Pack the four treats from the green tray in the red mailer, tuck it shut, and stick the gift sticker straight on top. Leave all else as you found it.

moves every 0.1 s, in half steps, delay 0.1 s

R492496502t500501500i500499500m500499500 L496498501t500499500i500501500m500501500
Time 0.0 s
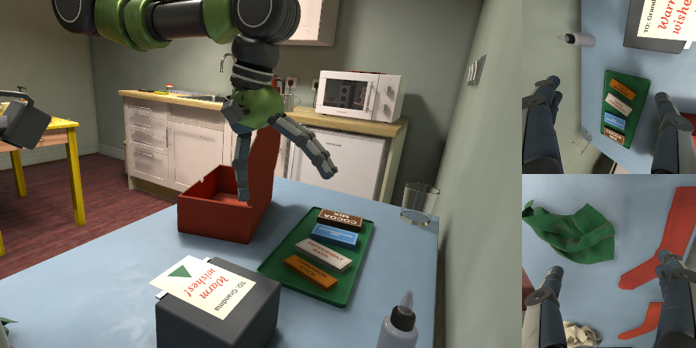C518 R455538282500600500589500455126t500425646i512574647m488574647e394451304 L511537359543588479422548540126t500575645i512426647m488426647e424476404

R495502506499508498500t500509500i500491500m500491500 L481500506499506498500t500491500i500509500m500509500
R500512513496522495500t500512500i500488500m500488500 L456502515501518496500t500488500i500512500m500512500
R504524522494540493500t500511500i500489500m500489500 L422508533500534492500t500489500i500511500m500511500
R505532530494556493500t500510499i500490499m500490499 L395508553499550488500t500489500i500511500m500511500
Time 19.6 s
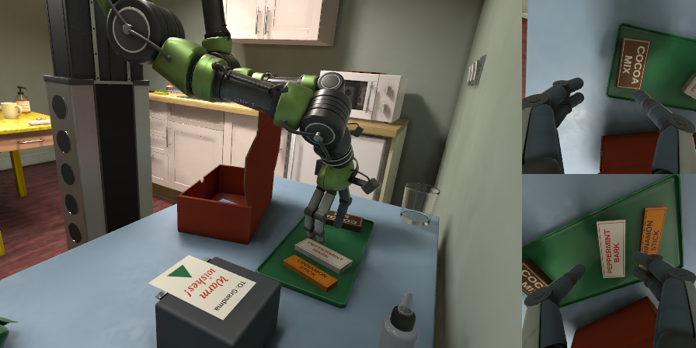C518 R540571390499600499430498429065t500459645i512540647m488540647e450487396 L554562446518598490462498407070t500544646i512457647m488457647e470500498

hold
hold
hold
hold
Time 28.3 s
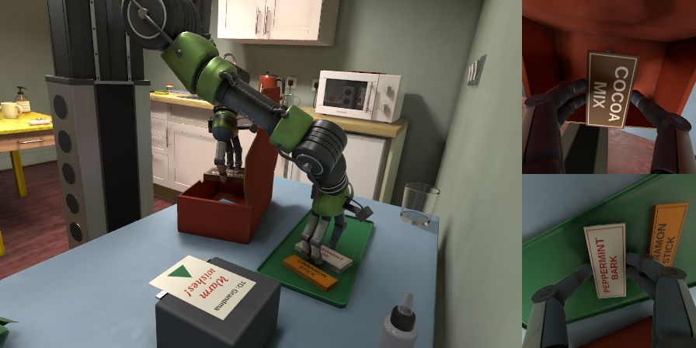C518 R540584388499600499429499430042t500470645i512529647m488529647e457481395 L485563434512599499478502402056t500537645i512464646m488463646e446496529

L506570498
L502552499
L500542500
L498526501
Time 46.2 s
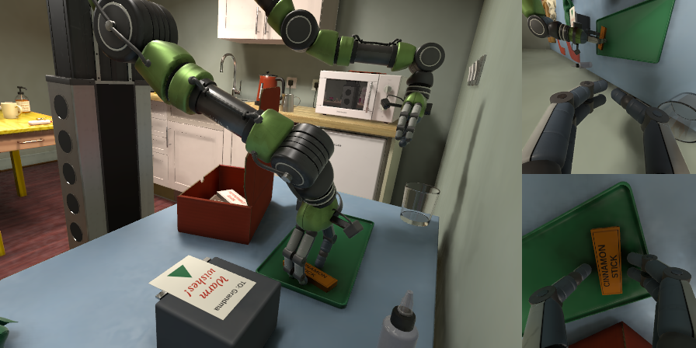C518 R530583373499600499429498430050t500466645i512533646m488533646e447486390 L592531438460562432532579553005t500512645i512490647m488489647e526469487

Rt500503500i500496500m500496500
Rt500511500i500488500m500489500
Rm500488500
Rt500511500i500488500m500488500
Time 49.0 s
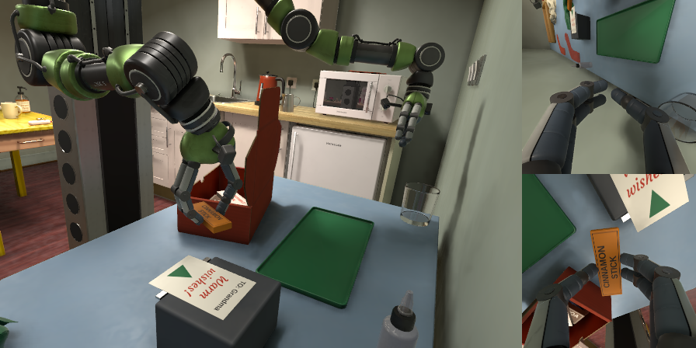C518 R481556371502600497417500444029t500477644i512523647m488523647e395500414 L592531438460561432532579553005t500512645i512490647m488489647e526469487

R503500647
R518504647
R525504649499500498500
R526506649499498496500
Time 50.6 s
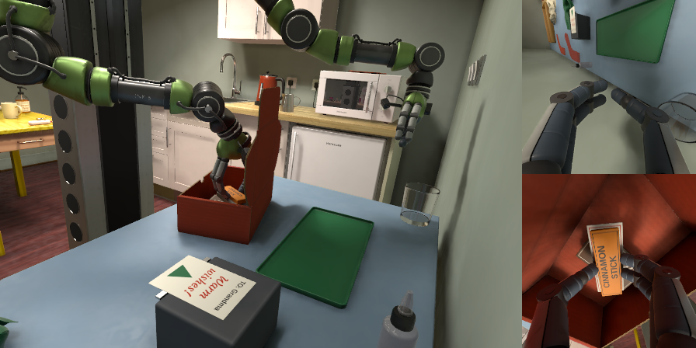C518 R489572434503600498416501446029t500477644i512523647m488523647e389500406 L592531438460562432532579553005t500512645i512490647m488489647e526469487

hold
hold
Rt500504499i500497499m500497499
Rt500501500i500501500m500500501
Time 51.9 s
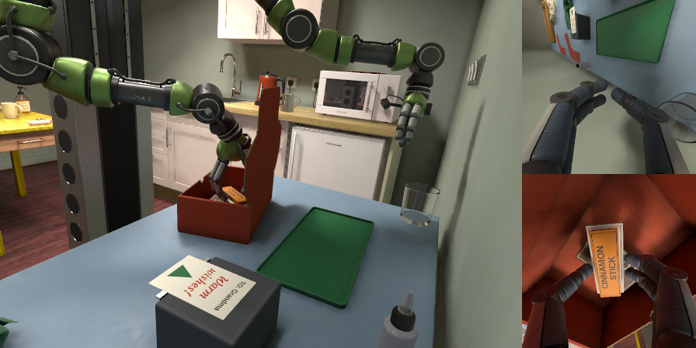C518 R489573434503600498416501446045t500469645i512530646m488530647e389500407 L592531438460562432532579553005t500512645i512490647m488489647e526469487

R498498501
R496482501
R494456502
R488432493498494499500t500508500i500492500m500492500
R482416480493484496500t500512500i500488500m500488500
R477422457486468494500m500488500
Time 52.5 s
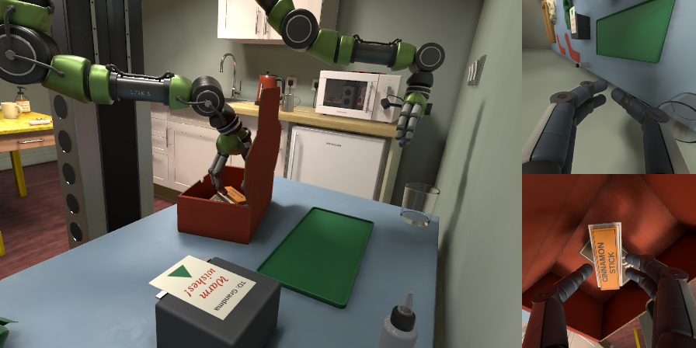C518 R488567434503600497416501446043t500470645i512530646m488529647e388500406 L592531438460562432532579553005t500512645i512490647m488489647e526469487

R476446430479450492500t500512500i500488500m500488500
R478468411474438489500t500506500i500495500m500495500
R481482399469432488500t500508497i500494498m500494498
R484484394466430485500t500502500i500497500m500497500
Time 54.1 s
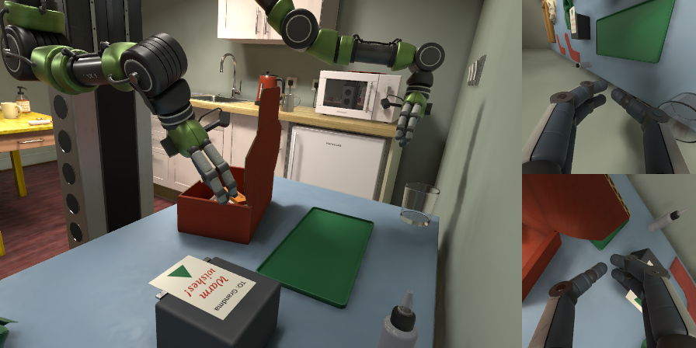C518 R489550374561576480533452419004t500489645i512510646m488510647e388499418 L592531438460562432532579553005t500512645i512490647m488489647e526469487

R535490419470428484500
R537490420470428484500
R538490422472428483500
R540490424472428483500
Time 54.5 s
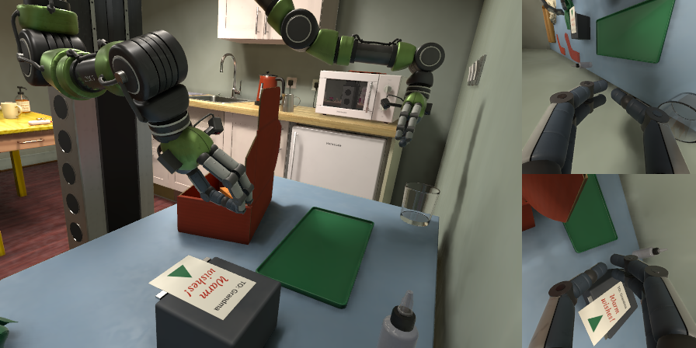C518 R496548361574568496556436447004t500489645i512510646m488510647e399501411 L592531438460562432532579553005t500512645i512490647m488489647e526469487

R540488424472428483500
R543488425472428483500
R545486425472428483500
R545486426472428481500
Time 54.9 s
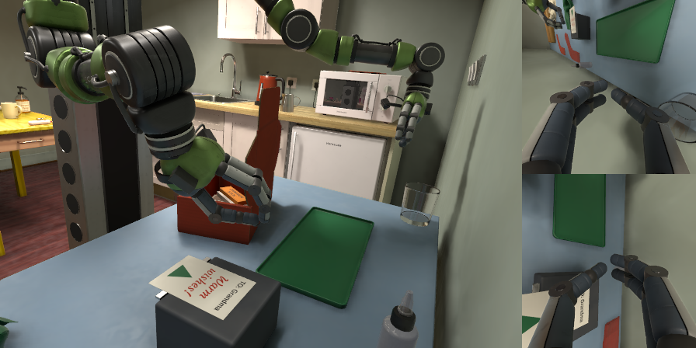C518 R504547349577561517563424483004t500489645i512510646m488510647e411500399 L592531438460562432532579553005t500512645i512490647m488489647e526469487

R545486426472428481500
R546486428472428481500
R548484428470430482500
R548484428470430482500
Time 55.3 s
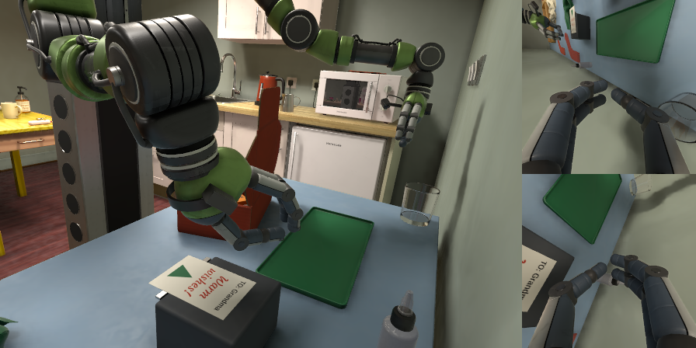C518 R512545338572557540554418520004t500489645i512510646m488510647e423495384 L592531438460562432532579553005t500512645i512490647m488489647e526469487

R546482430470430482500
R540484436470436484500
R534484446475446486500
R522488462481462491500
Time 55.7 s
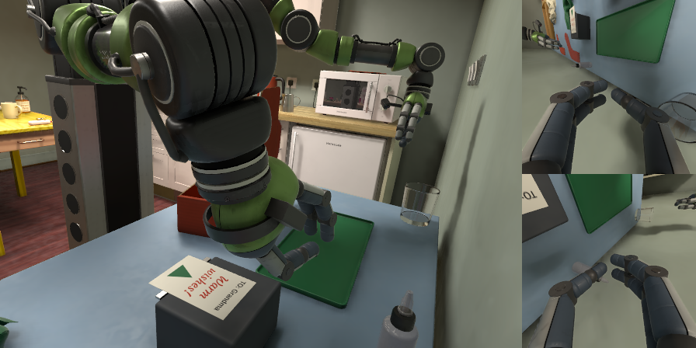C518 R520543326559558557530419550004t500489645i512510646m488510647e436484369 L592531438460562432532579553005t500512645i512490647m488489647e526469487

R511490480488478495500
hold
hold
hold
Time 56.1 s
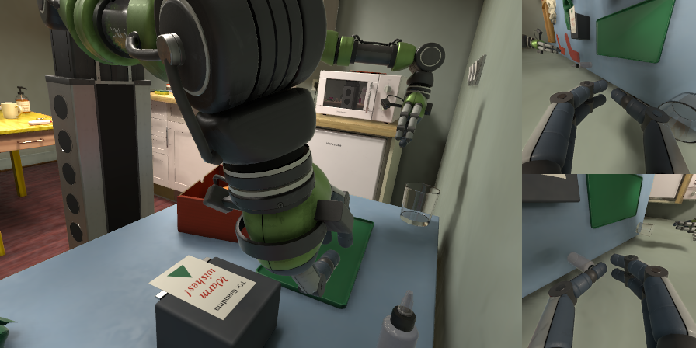C518 R523541321551560562518423561004t500489645i512510646m488510647e441478363 L592531438460562432532579553005t500512645i512490647m488489647e526470487

hold
hold
hold
B497499502
R498498501 B490496507
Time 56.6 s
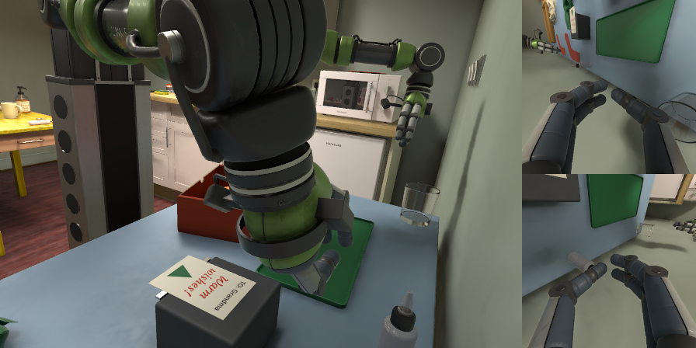C518 R523541321551560561517423561004t500489645i512510646m488510647e441478363 L592531438460562432532579553005t500512645i512490647m488489647e526469487

B478491515
B467486523
B457482530
B449479535
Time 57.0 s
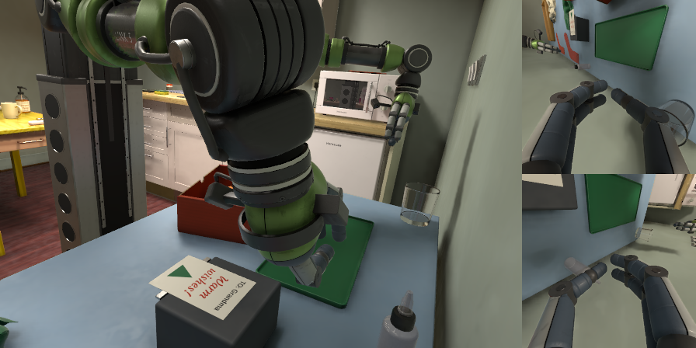C518 R521542327548561563515423562004t500489645i512510646m488510647e436478366 L586532447462561431529579554005t500512645i512490647m488489647e515470493

B443476539
B441474542
B440473543
B442474541
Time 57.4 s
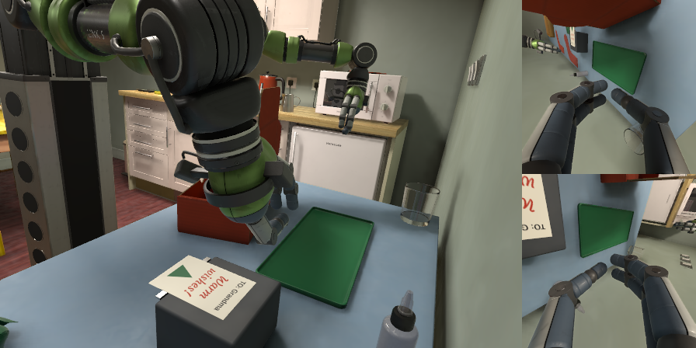C518 R509541344541560568508423563004t500489645i512510646m488510647e422478372 L560531470471561427523579557005t500512645i512490647m488489647e487470508

B445476539
B451479535
B459482529
B468487522
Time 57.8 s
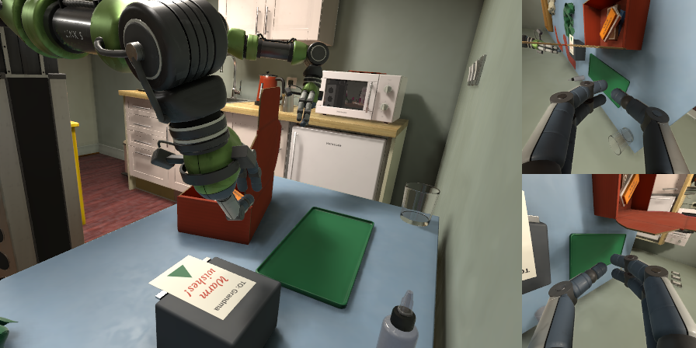C518 R498541358533560573500423564004t500489645i512510646m488510647e409478376 L533531489479562424516579559005t500512645i512490647m488489647e456469519

B479491515
B490496508
hold
hold
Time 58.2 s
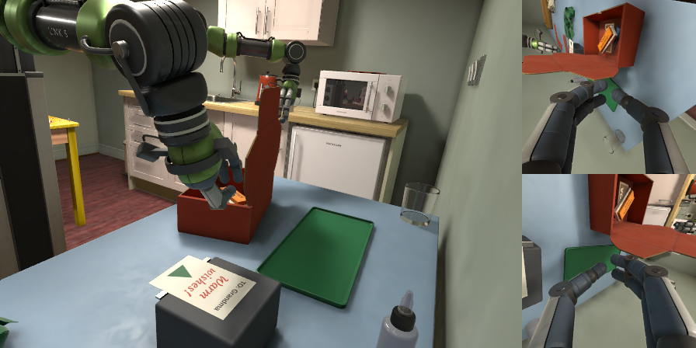C518 R492541364529560574497423564004t500489645i512510646m488510647e403477377 L520531496483562423513579560005t500512645i512490647m488489647e443469522

hold
hold
hold
hold
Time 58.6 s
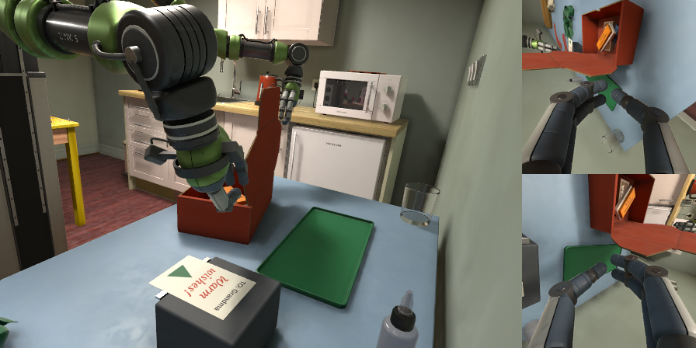C518 R494542364529561574498423564004t500489645i512510646m488510647e402478377 L523532497483562423513579560005t500512645i512490647m488489647e443469522

hold
hold
hold
hold
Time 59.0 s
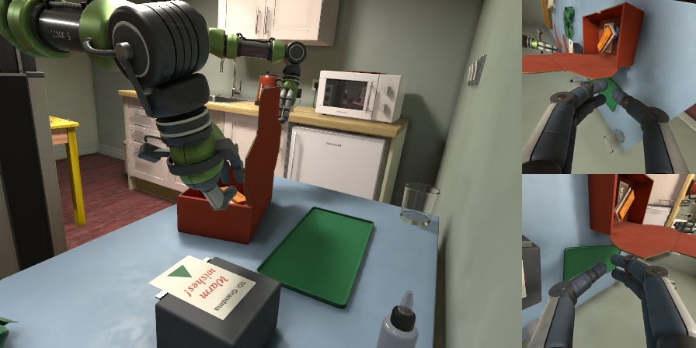C518 R492541364529560574497423564004t500489645i512510646m488510647e402478377 L521531497483562423513579560005t500512645i512490647m488489647e443469522

hold
hold
R499496519502500508500t500502500i500498500m500498500 L489510484t500498500i500502500m500503500
R504496536505500517500t500504500i500496500m500495500 L486526467t500495500i500505500m500506500
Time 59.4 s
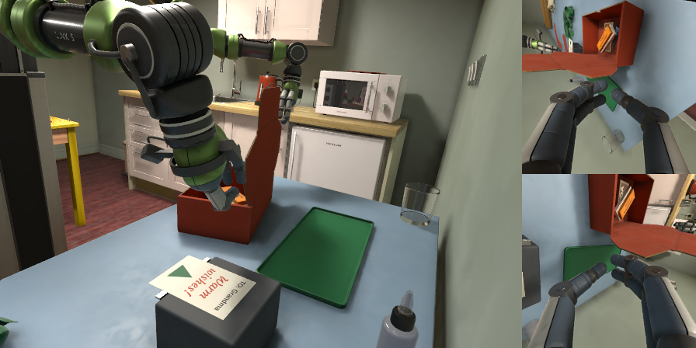C518 R493541364529560574497423564004t500489645i512510646m488510647e402478377 L522531497483562423513579560005t500512645i512490647m488489647e443469522

R509496554506500527500 L483542449
R509498560507502531500t500504500i500495500m500495500 L485548442t500495500i500505500m500505500
R510498557505500526500t500503499i500498499m500497499 L483542442t500493497i500506498m500506497
R507498552505500517500t500512494i500490496m500490495 L482530447t500483491i500514494m500514493
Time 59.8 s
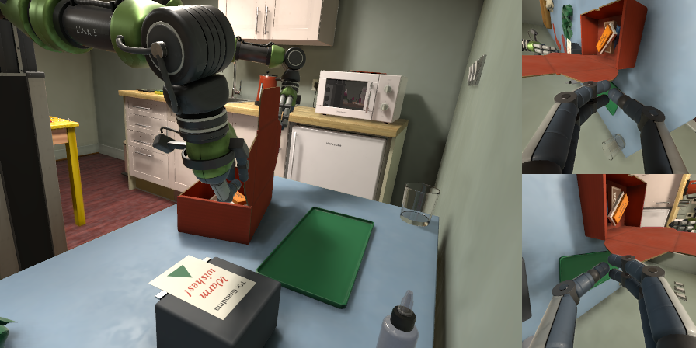C518 R494541371522561576507421562000t500492645i512507646m488506647e407474378 L520537490483562423513579560000t500507645i512494647m488495647e442470519

R503496545t500522487i500483491m500482491 L483514457t500476485i500520490m500520489
R498498536t500528481i500478487m500477486 L482504466t500479487i500517491m500518491
R487498529t500520487i500483491m500483491 L477500479t500487493i500511495m500512495
R477500521t500512493i500489495m500489495 L470500490t500494497i500505497m500506497
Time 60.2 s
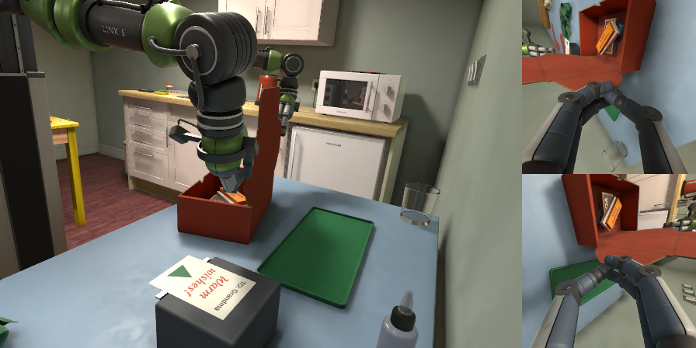C518 R495541378517561577513421560000t500499642i512502644m488501645e410473381 L518541482483562423513579560000t500501643i512499645m488499645e440472516

R469500522t500504498i500495498m500496498 L463500496t500501500i500499500m500501500
R464502525500500500500t500499500i500501500m500501500 L455504494i500500499
R459506533t500497502i500502501m500502501 L449506490t500499500
R459508537i500501500m500501500 L444508487i500502499
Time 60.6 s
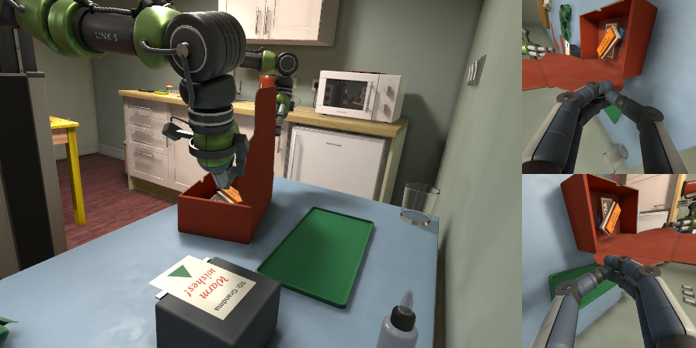C518 R491541381518562577513421560000t500499642i512502645m488501645e405478384 L513541481484562423513578561000t500503643i512496646m488499645e434478515

R460508543t500499501 L444508481t500497500
R461508545t500500501 L445506476m500501499
R466506549i500499500m500499500 L448504471i500503499
R471504552 L451502466
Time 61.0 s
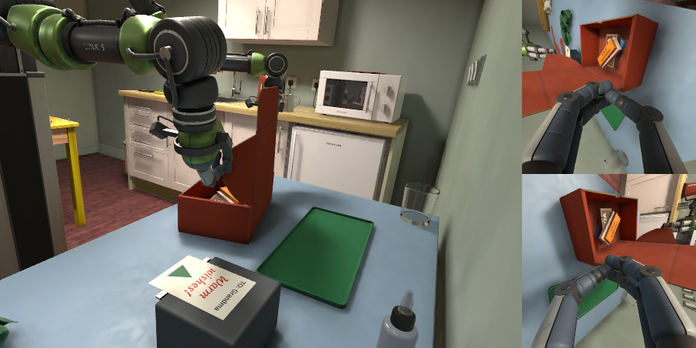C518 R484542387518562577514421560000t500498642i512503645m488502645e398485388 L505542479483562423513578561000t500503644i512496646m488498646e426485515

R478500554 L455500461
R485498554 L461498457
R493496556t500501500i500498499m500499499 L470496453t500497499m500502499
R501496554t500502499i500497499m500498499 L475496449t500496499i500504499m500503499
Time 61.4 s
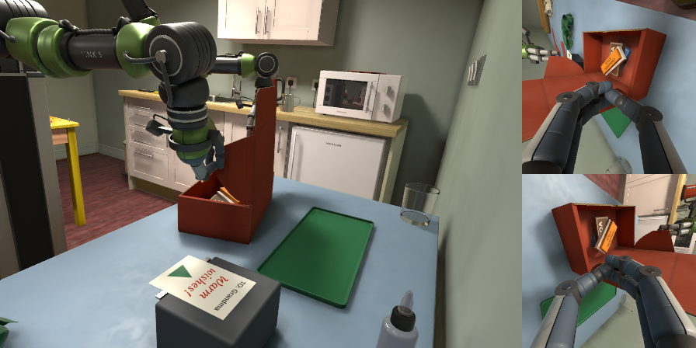C518 R481543395517562577514421560000t500498643i512503645m488501645e392489393 L498543473483562423513579560000t500503644i512496646m488498645e419489513

R509496554t500503499m500497499 L485496448t500496498i500505498
R514496548t500504498i500496498m500497498 L490496451t500496498
R512498534i500495498m500496498 L496498464t500497499i500504499
R506498515t500505498m500495498 L497498484t500495498i500505498m500504498
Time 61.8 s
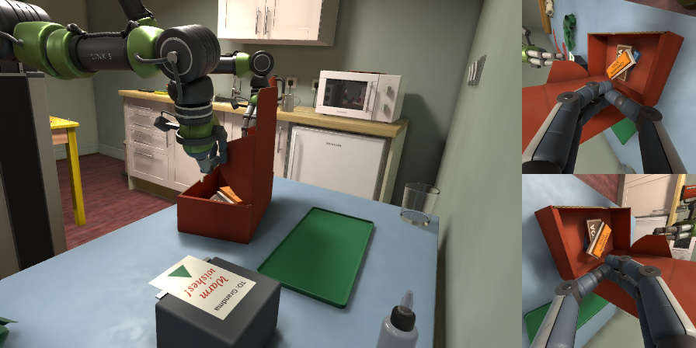C518 R482542404517562577514421560000t500498643i512503645m488501645e391490396 L495542465483562423513579560000t500503644i512496646m488498646e417490510

R494500485t500503499i500496498m500497498 L500500515
R481500457t500499501i500500499m500501500 L503500541t500498499i500503499m500502499
R477500428t500496501i500502500m500503500 L510500564t500506500i500495500m500494500
R480496410498498499500t500492502i500506501m500507501 L516500577t500520502i500482501m500480502
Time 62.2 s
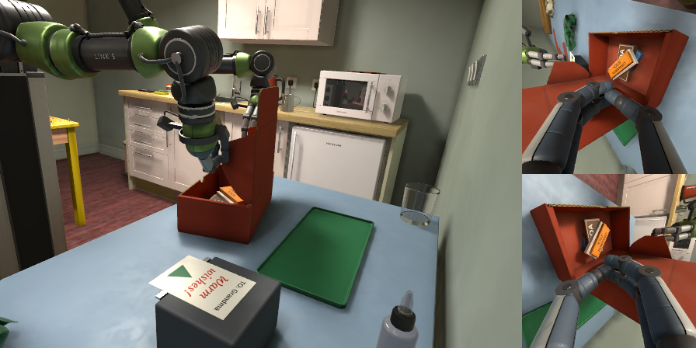C518 R482542403517562577513421560000t500498643i512503645m488502645e391490396 L496542465483562423513579560000t500503644i512497646m488498646e417490510

R491472405489494499500t500489502i500508501m500509501 L523496587t500526501i500479500m500475501
R502442412478486496500m500509502 L531486591504500501500t500525501i500477500m500478500
R518404447463476494500 L542458581511496503500i500485500m500479499
R531378491452468491500 L551432562521492507500t500507500m500490500
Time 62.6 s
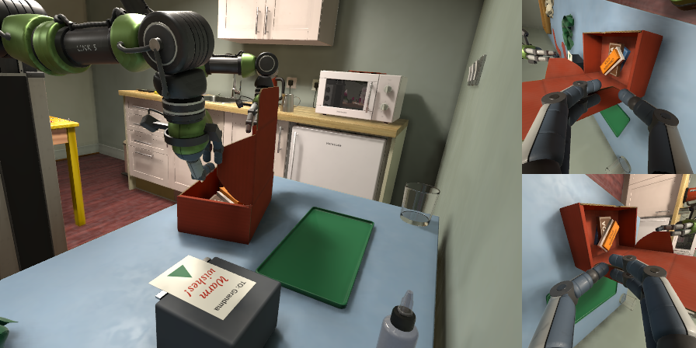C518 R480539388516565575511424564003t500489645i512510646m488509646e393488391 L499542478483562423513579560030t500525645i512478647m488478647e420488515

R541368542445466489500m500501500 L560414520527488507500t500501500m500496500
R544374581442464488500 L563412482531486508500
R546388607442466488500t500501500m500499499 L557426459529486506500
R546400622442466488500i500499500 L545442456524488505500
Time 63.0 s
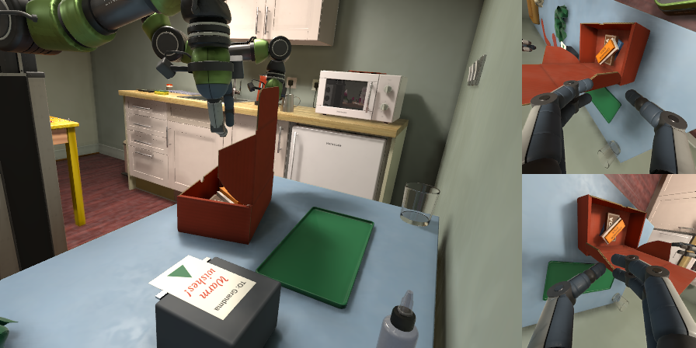C518 R486520390508583555493446584007t500487645i512511646m488512647e399486396 L509531485485571431506571571045t500532645i512470647m488469646e429482514

R549408627444468485500m500499500 L527466469
R554414630444468485500 L510482485509496502500
R566428627444468485500
R574444620446468486500
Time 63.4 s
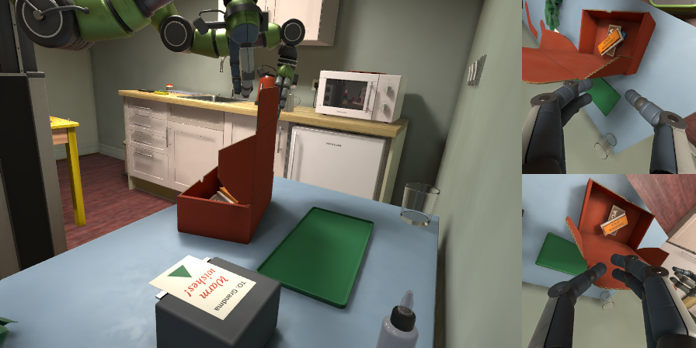C518 R494505410508596526473477593006t500488645i512511646m488511647e406482410 L515524479486577438501563578045t500531645i512470647m488469646e436476510

R571472602455472488500
R560494578466478491500 L498498499
R538506545480486495500
R518504520
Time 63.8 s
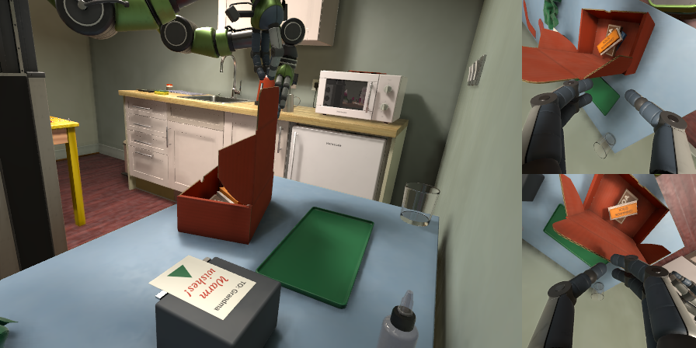C518 R506498427512599501457505590005t500488645i512511646m488511647e413475424 L515523480486578439500562578045t500531645i512470647m488469646e436476509

hold
R498498499499500498500
hold
hold
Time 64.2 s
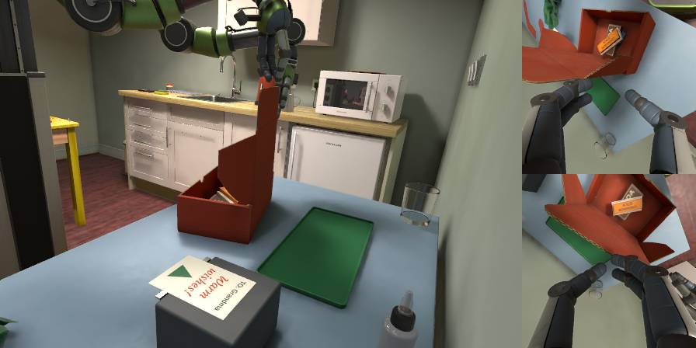C518 R509499430513599497454509589005t500488645i512511646m488511647e414473426 L515523479486578439500562578045t500531645i512470647m488469646e436476509

Rt500504500i500496500m500495500 L492498488499502498500t500505500i500495500m500496500
R498502499 L488500474499502496500
R493510498i500496500m500495500 L488500474
R491520496t500504500i500496500m500496499 L491498482
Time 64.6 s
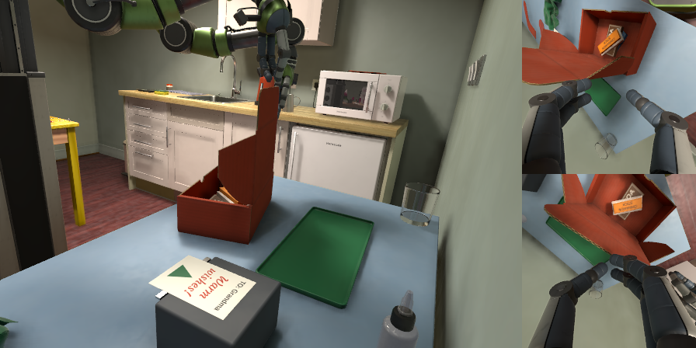C518 R509499430514599497455509589000t500491645i512508646m488508647e414473426 L515523478486578438501562578050t500534645i512467647m488467646e436476509

R487526498499500498500t500503499i500498499
R485526500t500512494i500490495m500490495
R478520504499500496500t500521487i500482491m500482491
R473516506498500494500t500524485i500481490m500480489
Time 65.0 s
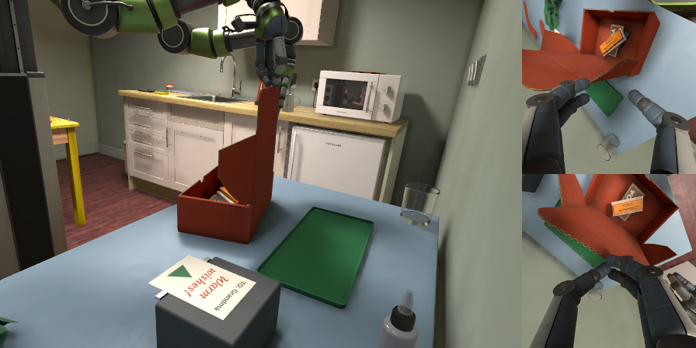C518 R508503430514599497455509589000t500495644i512504645m488504646e412475426 L514523476487578438502562578053t500536645i512465647m488465646e435477508

R467512508498500494500m500481490
R463516509498500494500t500524484i500480489m500481489
R463518509498500494500m500481489
R463522509498500492500 L500500500
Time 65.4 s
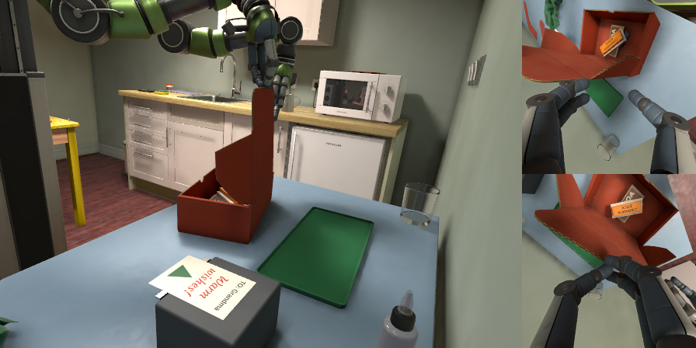C518 R503504431518598496455512589000t500497643i512502645m488500644e407479426 L514523476487578438502562578053t500536645i512465647m488465646e435477508

R457528510499500490500
R450536513499500488500t500524484
R444548514499500488500
R442556515497500488500
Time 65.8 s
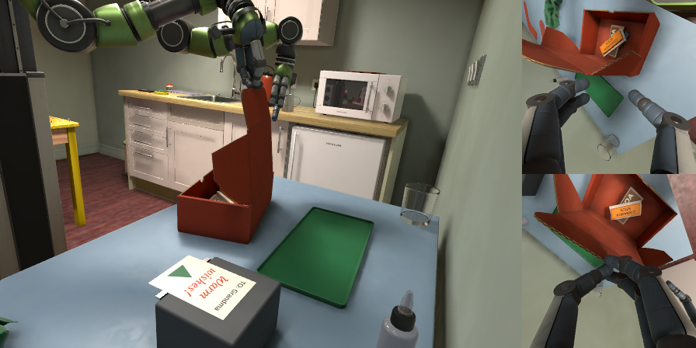C518 R497505432524597494456516588000t500497642i512503645m488499644e399485426 L513523476487578438502562578053t500536645i512465647m488465646e435477508

R448564513496500487500
R453562511496500485500
R461564509497500484500
R467566508497500484500
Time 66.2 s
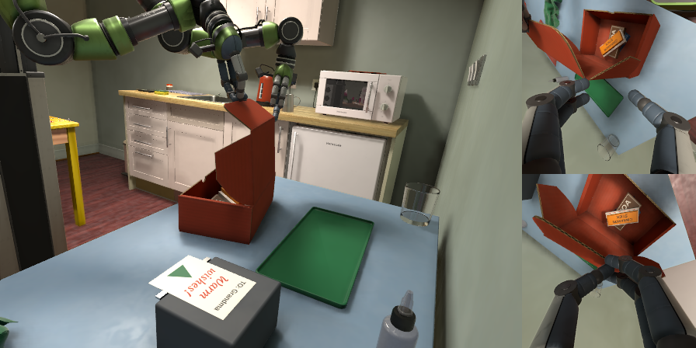C518 R489514434531595492458521588000t500499641i512503645m488499644e387492424 L514524476487578438502562578053t500536645i512465647m488465646e435477508

R478568504497500482500
R488570501497498482500
R502572499495498483500
R512570497495500483500
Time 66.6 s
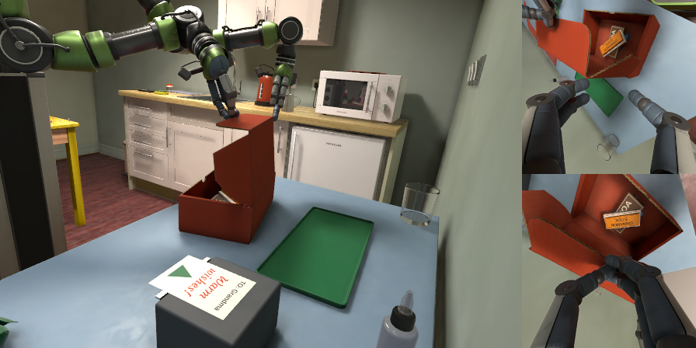C518 R485524435540591491460527588000t500501640i512503646m488499644e378495422 L514523476487578438502562578053t500536645i512465647m488465646e435477508

R521564494494500481500
R525556493497500482500t500519488
R519540493m500485491
R507518496t500518488
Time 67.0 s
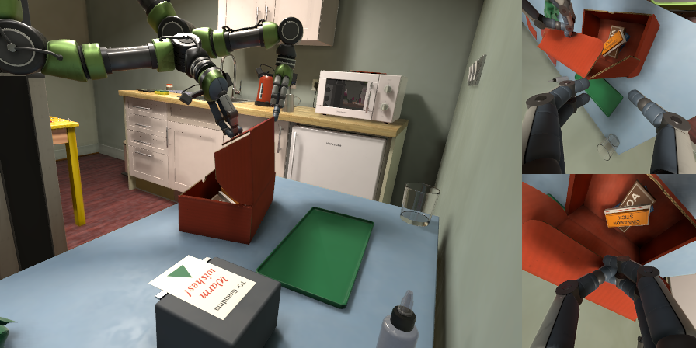C518 R488535435549586488463533587000t500502640i512500644m488496642e375496421 L514524476487578438502562578053t500536645i512465647m488465646e435477508

R491484498501500504500t500510494i500490494m500494496
R480454502503500512500t500498501i500500499m500504501
R474428495503500518500t500480505i500517502m500520504
R475412484504500522500t500475505i500525502m500522503
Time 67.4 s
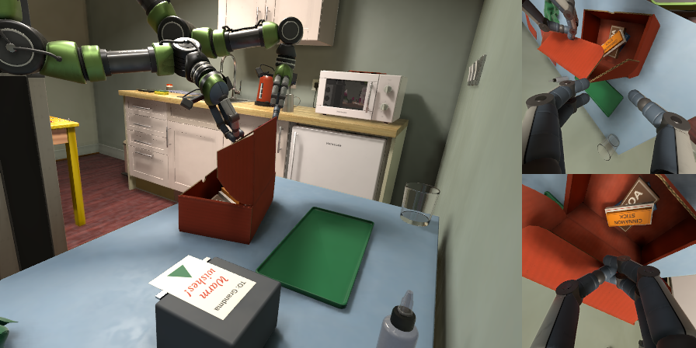C518 R488534434549586489463532587000t500501641i512502645m488498643e375496420 L514524476487578438502562578053t500536645i512465647m488465646e435477508

R480400468506500521500t500470505i500531502m500535504
R486398452510502520500t500471502m500528502
R496410428525512520500t500483500m500523500
R507430408539522520500t500491500m500509500
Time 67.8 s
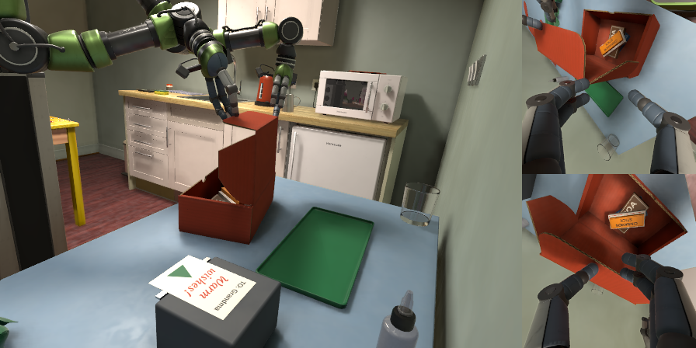C518 R485519430539592492460525588039t500472646i512529647m488527647e378496420 L514524476487578438502562578053t500536645i512465647m488465646e435477508

R512454399554532520500t500498500m500502500
R514478398562536520500
R514496404566538518500
R516508412566540520500
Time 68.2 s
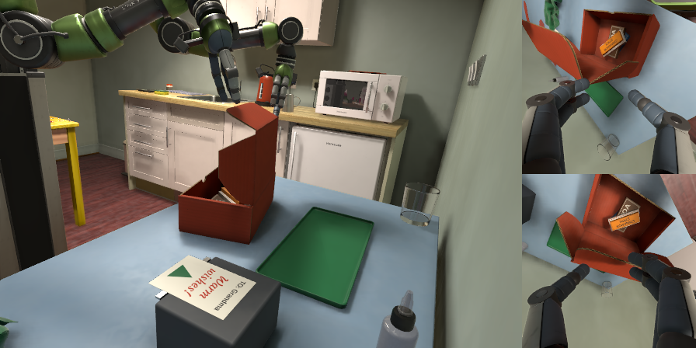C518 R486510416528595512472496596054t500464645i512534647m488536647e388492415 L514524476487578438502562578053t500536645i512465647m488465646e435477508

R517518416563542523500
R522526417560544528500
R524538416556544534500
R524546418550542536500
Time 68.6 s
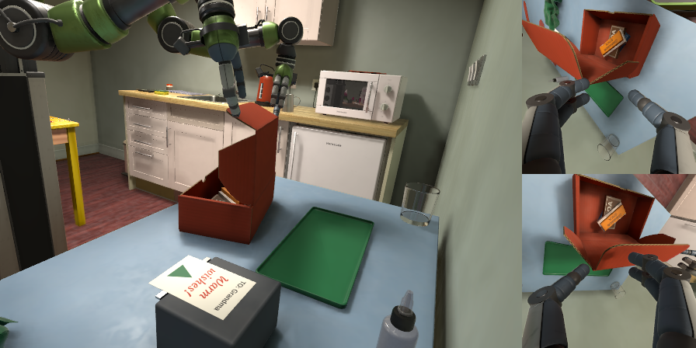C518 R490513402521589540498459591054t500464645i512535647m488535647e397488404 L514523476487578438502562578053t500536645i512465647m488465646e435477508

R519548428543536533500
R511544445533530528500
R505528465521520517500
hold
